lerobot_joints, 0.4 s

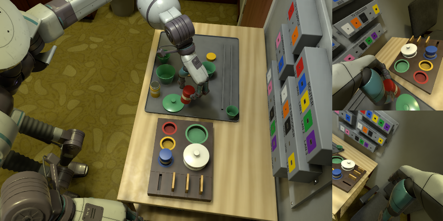R joints 44 104 18 127 -87 74 -138, 576 -395 321, 0 0 -100, 100 0 0, 119, tips 21 -14 152, 30 130 154, 6 130 155. L joints 131 55 -87 111 85 -68 29, 731 163 149, -16 0 -99, -86 50 14, 39, tips 22 -26 153, 34 -84 154, 9 -86 154. Torso joints 283. Base. Camera 728 -524 1060, -7 54 -84, 99 12 -1
{"right_j1.pos": 43.6, "right_j2.pos": 103.6, "right_j3.pos": 18.4, "right_j4.pos": 126.9, "right_j5.pos": -87.3, "right_j6.pos": 73.7, "right_j7.pos": -137.9, "right_grip.pos": 100, "right_thumb_x.pos": 21.3, "right_thumb_y.pos": -13.5, "right_thumb_z.pos": 151.9, "right_index_x.pos": 30.0, "right_index_y.pos": 129.6, "right_index_z.pos": 153.6, "right_middle_x.pos": 5.7, "right_middle_y.pos": 130.3, "right_middle_z.pos": 154.5, "left_j1.pos": 130.9, "left_j2.pos": 54.9, "left_j3.pos": -87.2, "left_j4.pos": 110.5, "left_j5.pos": 85.4, "left_j6.pos": -67.6, "left_j7.pos": 28.9, "left_grip.pos": 33, "left_thumb_x.pos": 21.7, "left_thumb_y.pos": -25.6, "left_thumb_z.pos": 153.1, "left_index_x.pos": 33.6, "left_index_y.pos": -83.6, "left_index_z.pos": 154.4, "left_middle_x.pos": 9.1, "left_middle_y.pos": -86.2, "left_middle_z.pos": 154.3, "t1.pos": 283.0, "forward.pos": 0.0, "left.pos": 0.0, "turn_left.pos": 0.0}

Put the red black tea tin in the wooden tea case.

{"right_j1.pos": 43.6, "right_j2.pos": 103.6, "right_j3.pos": 18.5, "right_j4.pos": 126.9, "right_j5.pos": -87.2, "right_j6.pos": 73.7, "right_j7.pos": -137.9, "right_grip.pos": 100, "right_thumb_x.pos": 21.2, "right_thumb_y.pos": -13.5, "right_thumb_z.pos": 151.9, "right_index_x.pos": 30.0, "right_index_y.pos": 129.5, "right_index_z.pos": 153.6, "right_middle_x.pos": 5.7, "right_middle_y.pos": 130.2, "right_middle_z.pos": 154.5, "left_j1.pos": 131.5, "left_j2.pos": 48.4, "left_j3.pos": -88.2, "left_j4.pos": 114.1, "left_j5.pos": 85.6, "left_j6.pos": -66.9, "left_j7.pos": 34.1, "left_grip.pos": 20, "left_thumb_x.pos": 22.4, "left_thumb_y.pos": -37.1, "left_thumb_z.pos": 151.0, "left_index_x.pos": 32.6, "left_index_y.pos": -79.0, "left_index_z.pos": 153.5, "left_middle_x.pos": 9.0, "left_middle_y.pos": -80.4, "left_middle_z.pos": 152.4, "t1.pos": 282.3, "forward.pos": 0.1, "left.pos": 0.2, "turn_left.pos": 0.0}
